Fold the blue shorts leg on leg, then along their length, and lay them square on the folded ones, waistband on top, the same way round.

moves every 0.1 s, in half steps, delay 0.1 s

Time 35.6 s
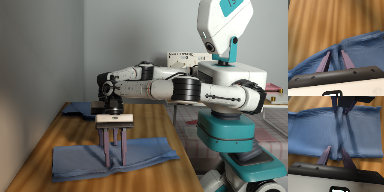C513 R470623580510590457403499477045e503562674 L481623533509591460403499477044e534551514

hold
hold
R498506502500500500494 L500506500500500498495
hold
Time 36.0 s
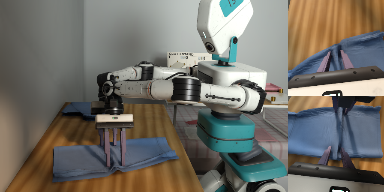C513 R470623580510590457403499477034e503562673 L481623533509591460403499477035e534551514

hold
R500506500
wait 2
R500506500502500500495 L500506498502500500494
hold
L500506500500500500500
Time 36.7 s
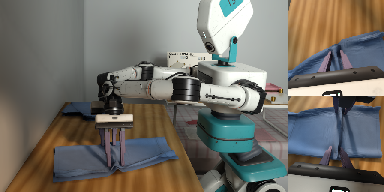C513 R470623580510590457403499477034e503562674 L481623533509591461403500477034e534551514

hold
hold
hold
R500506502502500498494 L500506500500500500495
hold
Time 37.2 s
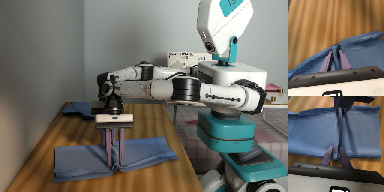C513 R470623580510590457403500477025e503562673 L481623533509591460403500477025e534551514

R500506500500500500500
hold
R500506502502500500495 L500506500502500498494
hold
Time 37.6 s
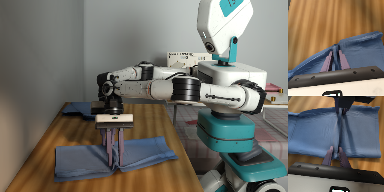C513 R470623580510590457403500477021e503562674 L481623533509591460403499477020e534551514

hold
hold
R498506500500500500494 L500506500500502500495
Le502494500
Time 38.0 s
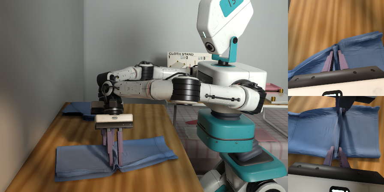C513 R470623580510590457403500477016e503562673 L481623533509591460403500477016e534551514

R500508502
L502506498
hold
hold
R500508502502500500494 L502506500500500500494
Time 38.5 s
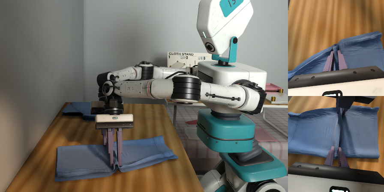C513 R470623580510589456403499477016e503562674 L481623533509591460403499478016e534550514

hold
R498508502502500500494
hold
hold
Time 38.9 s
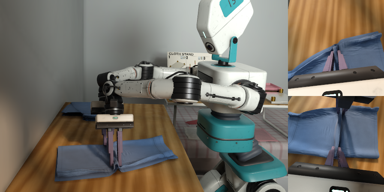C513 R470623580510589456403499477012e503562674 L481623533508591460403499478012e534550514

hold
R500508502502500500494 L500506498500500498494
R500508502502500500494 L500506498500500498494
R500510502502500500494 L502506498500500498495
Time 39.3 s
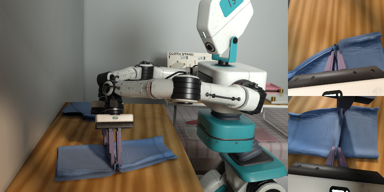C513 R470622580510589456403499477012e503562674 L481623533509591460403499478010e534550514

L502506498502500500495
R498510502502502498495 L500506498502500500495
R498510502502502498495 L500506498500500498500
hold
